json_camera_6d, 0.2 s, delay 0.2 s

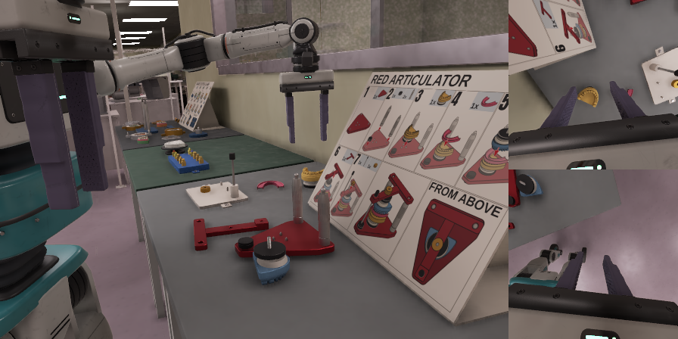R -170 17 372, 6 97 25, -13 26 -96, 43. L 139 -84 993, 7 97 25, -100 8 -5, 71. Base. Camera 1238, -7 -97 -25
{"right": {"position": [-0.170, 0.017, 0.372], "rotation": [0.990, -0.028, -0.142, -0.130, 0.257, -0.958], "gripper": 0.043}, "left": {"position": [0.139, -0.084, 0.993], "rotation": [0.067, 0.245, -0.967, -0.996, 0.080, -0.049], "gripper": 0.071}, "base": [0.000, 0.000, 0.000]}

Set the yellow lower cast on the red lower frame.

{"right": {"position": [-0.170, 0.017, 0.372], "rotation": [0.989, -0.028, -0.142, -0.130, 0.256, -0.958], "gripper": 0.043}, "left": {"position": [0.156, -0.053, 1.061], "rotation": [0.712, 0.133, -0.690, -0.699, 0.226, -0.678], "gripper": 0.071}, "base": [0.000, 0.000, 0.000]}
